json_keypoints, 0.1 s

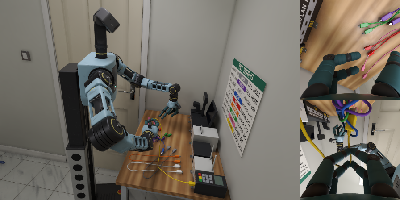R 347 -96 230, 28 96 -5, -96 28 0, 0, tips 18 -2 130, 19 7 131, -19 5 132, -19 -4 132. L 523 186 118, 0 0 -100, -93 -37 0, 63, tips 18 92 115, 19 13 111, -19 13 111, -19 92 115. Base. Camera 216 -1018 798, 10 91 -41, 99 -8 6
{"right": {"points": [312.9, -211.3, 236.4, 356.3, -99.2, 229.9, 337.1, -93.5, 230.0], "thumb": [18.4, -2.3, 130.1], "index": [18.6, 7.4, 131.2], "middle": [-18.6, 5.5, 131.6], "ring": [-18.6, -3.9, 131.9]}, "left": {"points": [522.1, 185.4, 238.1, 484.2, 170.5, 117.9, 560.9, 201.4, 118.3], "thumb": [18.4, 92.0, 115.3], "index": [18.6, 13.2, 110.8], "middle": [-18.6, 13.5, 110.5], "ring": [-18.6, 92.0, 115.3]}, "base": [0.0, 0.0, 0.000]}

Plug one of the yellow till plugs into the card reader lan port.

{"right": {"points": [332.2, -215.4, 238.3, 358.4, -98.1, 231.6, 338.6, -95.4, 231.5], "thumb": [18.8, 25.7, 110.0], "index": [18.6, -33.6, 96.9], "middle": [-18.6, -34.5, 96.3], "ring": [-18.6, 36.8, 94.8]}, "left": {"points": [522.2, 185.8, 237.9, 484.2, 170.8, 117.8, 560.9, 201.7, 118.1], "thumb": [18.4, 92.5, 114.7], "index": [18.6, 13.0, 110.8], "middle": [-18.6, 13.6, 111.0], "ring": [-18.6, 91.9, 115.5]}, "base": [0.2, -0.1, 0.001]}
